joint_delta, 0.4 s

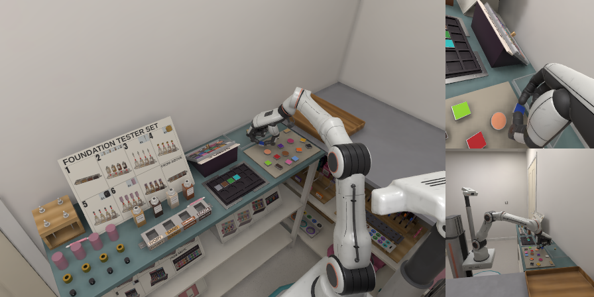R joints 30 27 74 15 77 -98, 685 -209 32, 1 -1 -100, 82 57 0, 7, tips 25 45 154, 25 87 157, 9 61 97, -14 57 86, -30 57 78. Torso joints 296. Base. Camera -45 585 930, 60 -46 -66, -61 -79 0

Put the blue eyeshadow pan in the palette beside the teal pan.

R507328712554344619493t501507497i501493496m501501494r500501495l499502495 B500500500
